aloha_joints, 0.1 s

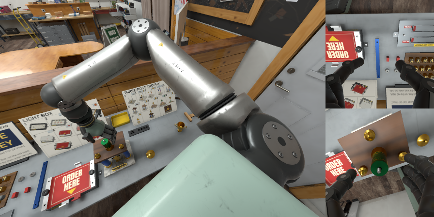R joints 110 4 -114 94 -66 19 -58, 493 29 274, -2 0 -100, -52 -85 1, 84, tips 0 -51 145, 23 49 146, 0 50 147, -23 49 146. L joints 116 64 -128 87 -76 11 1, 513 500 261, 0 0 -100, 33 94 0, 55, tips 0 37 144, 23 -102 129, 0 -36 147, -23 -103 129. Torso joints 912. Base. Camera 117 -46 786, 51 -42 -75, -63 -77 0
[2.018, 1.125, -2.230, 1.524, -1.330, 0.200, 0.021, 0.44, 0.000, 0.037, 0.144, 0.023, -0.102, 0.129, 0.000, -0.036, 0.147, -0.023, -0.103, 0.129, 1.918, 0.063, -1.997, 1.638, -1.145, 0.339, -1.020, 0.67, 0.000, -0.051, 0.145, 0.023, 0.049, 0.146, 0.000, 0.050, 0.147, -0.023, 0.049, 0.146, 0.912, 0.000, 0.000, 0.000]

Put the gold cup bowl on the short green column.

[2.018, 1.123, -2.229, 1.526, -1.331, 0.199, 0.024, 0.44, 0.000, 0.038, 0.145, 0.023, -0.101, 0.130, 0.000, -0.036, 0.147, -0.023, -0.102, 0.129, 1.936, 0.145, -1.977, 1.706, -1.173, 0.334, -0.935, 0.67, 0.000, -0.052, 0.145, 0.023, 0.050, 0.146, 0.000, 0.050, 0.147, -0.023, 0.050, 0.146, 0.911, 0.000, 0.000, 0.000]
